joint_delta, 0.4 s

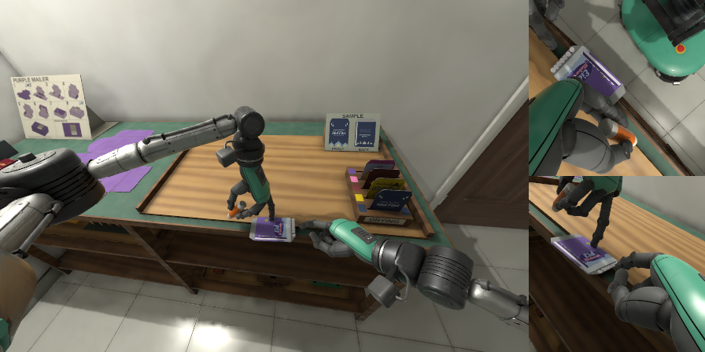R joints 54 57 -70 127 45 -29 39, 423 1 768, -2 47 -88, 75 59 30, 0, tips 33 78 95, 29 110 121, 5 40 64, -10 37 58, -22 38 55. L joints 88 48 -76 103 91 -102 -34, 441 209 828, -20 60 -77, 12 80 59, 12, tips 16 -32 124, 21 -59 127, 4 -58 126, -24 -136 106, -20 -37 55. Torso joints 159. Base. Head 18 29. Camera 188 28 1206, 69 27 -67, 30 -95 -7

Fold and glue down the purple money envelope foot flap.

R496500495492501509493500t500501500i500499500m500499501r500500500l500500500 L501489490490494489503488t501489497i499508497m500505498r497498498l500501501 B500500500
